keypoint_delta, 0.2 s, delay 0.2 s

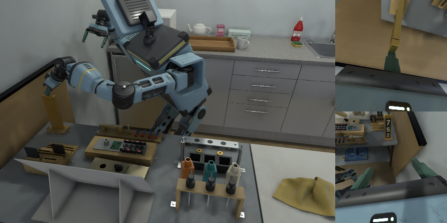R -464 472 1507, -27 64 -72, -96 -24 15, 110. L -593 582 1060, -64 76 11, -17 0 -99, 0. Base. Camera 816, 0 55 84, 100 -1 0

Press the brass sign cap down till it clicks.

R500500500 L499520499501500500501500500 B500500500
